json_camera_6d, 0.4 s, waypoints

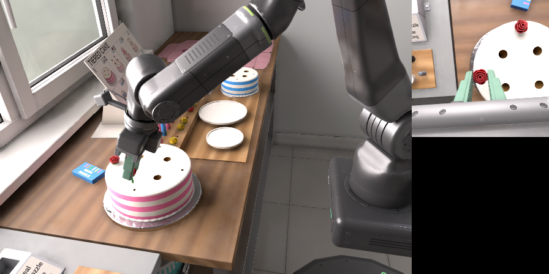R -161 69 770, -27 77 58, 23 -53 81, 23. Base. Camera 612, -6 -84 -53
{"arm": {"position": [-0.161, 0.069, 0.770], "rotation": [-0.934, -0.356, 0.029, 0.228, -0.533, 0.815], "gripper": 0.023}, "base": [0.000, 0.000, 0.000]}

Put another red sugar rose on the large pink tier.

{"arm": {"position": [-0.161, 0.077, 0.775], "rotation": [-0.934, -0.357, 0.027, 0.226, -0.530, 0.817], "gripper": 0.021}, "base": [0.000, 0.000, 0.000]}
